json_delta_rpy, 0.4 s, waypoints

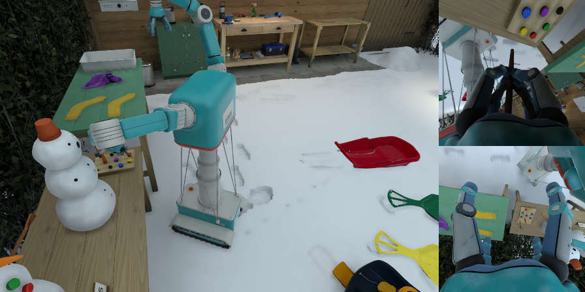R 365 -206 711, 0 0 -100, 0 100 0, 126, tips 0 -73 123, 72 0 123, 0 72 123, -72 0 123. L 370 311 232, 10 -53 -84, 96 28 -6, 3, tips 0 6 122, 9 0 122, 0 -11 123, -8 0 123. Base. Camera -422 1060 1028, 24 -74 -62, -95 -32 1

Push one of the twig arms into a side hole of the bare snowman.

{"right": {"position": {"x": -0.1, "y": 0.2, "z": 0.0}, "rotation": {"roll": 0.0, "pitch": -0.1, "yaw": 0.0}}, "left": {"position": {"x": -81.0, "y": 30.4, "z": 16.1}, "rotation": {"roll": -18.0, "pitch": 10.2, "yaw": 13.4}, "grip": 0.00, "thumb": {"thumb_x": 0.0, "thumb_y": -26.1, "thumb_z": -22.6}, "index": {"index_x": -38.0, "index_y": -1.0, "index_z": -39.0}, "middle": {"middle_x": 0.0, "middle_y": 39.0, "middle_z": -40.0}, "ring": {"ring_x": 39.0, "ring_y": -1.0, "ring_z": -41.0}}}
